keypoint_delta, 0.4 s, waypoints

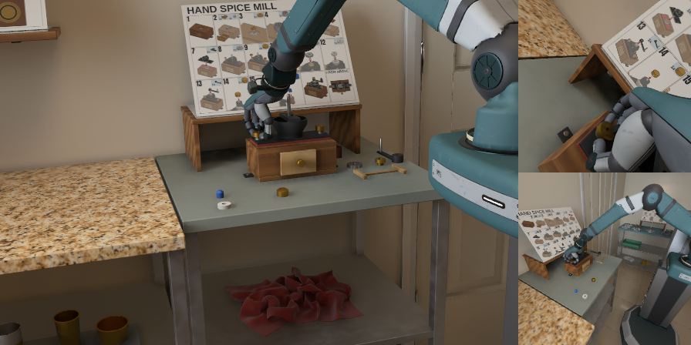R -16 346 1469, 1 100 1, -50 0 86, 15, tips 17 26 106, 17 68 108, 6 43 74. Base. Camera 1273, -1 28 96, 100 5 0

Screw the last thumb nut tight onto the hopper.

R481503475554489561527489549t500500500i499500501m500500500 B500500500
